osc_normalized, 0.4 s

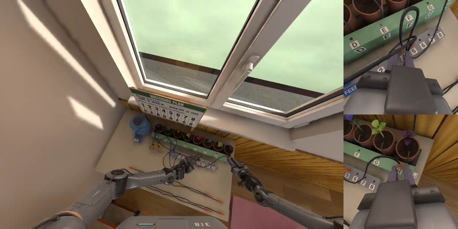R 258 -440 95, 67 15 -73, 22 -98 0, 20. L 256 -161 67, 37 -57 -73, -84 -54 0, 20. Base. Head 0 66. Camera 219 0 1018, 41 0 -91, 0 -100 0

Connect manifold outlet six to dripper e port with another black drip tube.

[-0.132, -0.021, 0.282, -0.133, 0.092, 0.200, 0.57, -0.085, 0.130, 0.408, 0.148, 0.044, -0.092, 0.57, 0.000, 0.000, 0.000, 0.000, 0.000]
